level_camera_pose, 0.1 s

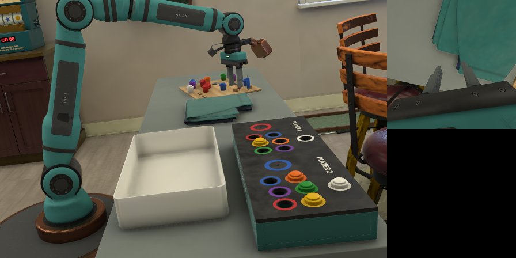R 119 367 1579, 0 100 -1, -51 1 86, 44. Base. Camera 1238, -4 32 95, 99 12 0
R530592645500600499449501586044 B500500500

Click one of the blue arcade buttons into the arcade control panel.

R528592664500600500450500586044
